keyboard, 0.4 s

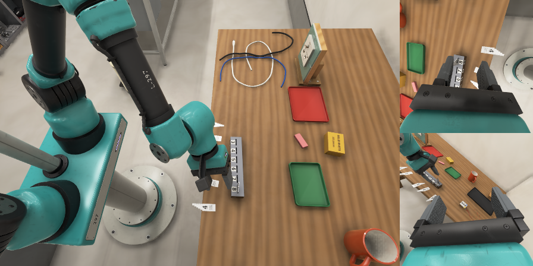R -149 328 -97, 89 23 38, 44 -56 -70, 94. L 11 526 132, 30 80 -52, -92 38 5, 50. Camera 659, -7 88 47, 100 7 0

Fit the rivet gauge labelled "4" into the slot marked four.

L> a27 f6 s3 k2 q2 l10
